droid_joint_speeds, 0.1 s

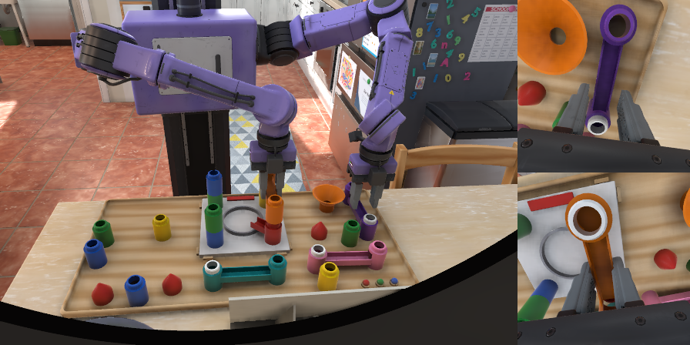R joints 106 -10 68 74 88 86 -122, 442 139 846, 0 0 -100, 11 99 0, 25. L joints 135 57 23 106 -53 -71 43, 474 362 810, 0 0 -100, 12 99 0, 38. Torso joints 662. Base. Camera 1100 -37 1349, -81 18 -55, 20 98 2

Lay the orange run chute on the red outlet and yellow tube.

[-0.07, 0.01, -0.05, 0.02, -0.03, -0.09, 0.05, 1.00, -0.29, -0.09, 0.02, -0.08, -0.17, 0.29, -0.05, 0.60, 0.001, 0.000, 0.000, 0.00]
